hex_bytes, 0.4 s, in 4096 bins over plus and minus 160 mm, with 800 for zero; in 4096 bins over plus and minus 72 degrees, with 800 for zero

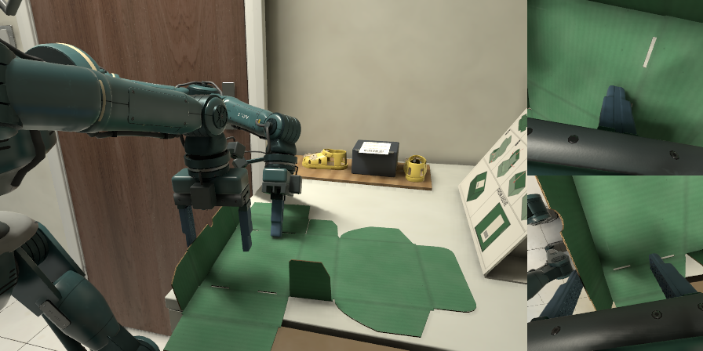R -84 313 569, 5 100 0, 97 -5 -23, 85. L 15 367 704, -9 90 -42, 20 43 88, 0. Base. Camera 382, -1 33 94, 100 3 0

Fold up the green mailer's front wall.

7FC99A8B57FA8067F964C800800800800800800FFF800800800
